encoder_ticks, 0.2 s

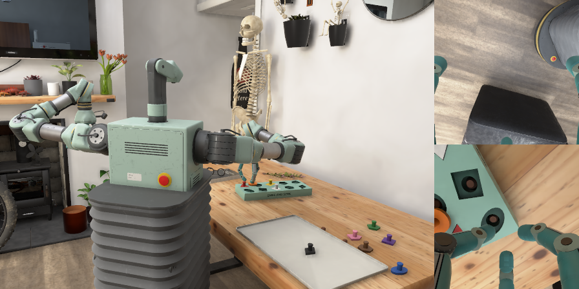R joints 77 40 -72 92 -143 124 35, 536 -238 109, 0 0 -100, -88 48 0, 32, tips 0 -24 147, 21 12 147, -21 12 147. L joints 154 89 -119 122 -145 166 -128, 277 459 286, 0 0 -100, 0 -100 0, 142, tips 0 82 147, 71 -41 147, -71 -41 147. Torso joints 307. Base. Camera -1037 -480 609, 95 25 -21, 25 -97 2
2927,2504,1227,3099,424,3457,2450,32,0,-24,147,21,12,147,-21,12,147,3800,3064,691,3435,395,3932,590,142,0,82,147,71,-41,147,-71,-41,147,307,0,0,2048

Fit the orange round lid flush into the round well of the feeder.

2931,2504,1226,3099,425,3460,2448,32,0,-24,147,20,11,147,-20,11,147,3800,3064,691,3435,394,3933,589,142,0,82,147,71,-41,147,-71,-41,147,307,0,0,2048
